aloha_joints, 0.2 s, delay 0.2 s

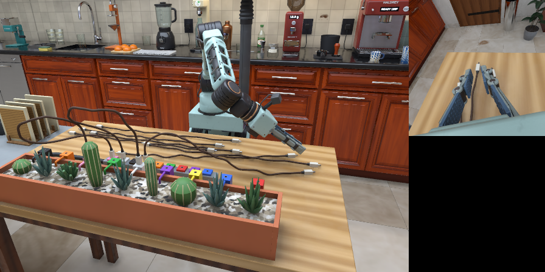R joints -13 43 10 74 48 71 71, 518 401 81, -27 74 -61, 94 34 0, 23. Torso joints 185. Base. Camera 1403 370 508, -87 -26 -42, -28 96 -2
[-0.221, 0.751, 0.180, 1.297, 0.844, 1.245, 1.232, 0.17, 0.185, 0.000, 0.000, 0.000]

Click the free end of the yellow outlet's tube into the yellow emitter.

[-0.226, 0.892, 0.189, 1.173, 0.880, 1.211, 1.231, 0.17, 0.185, 0.000, 0.000, 0.000]
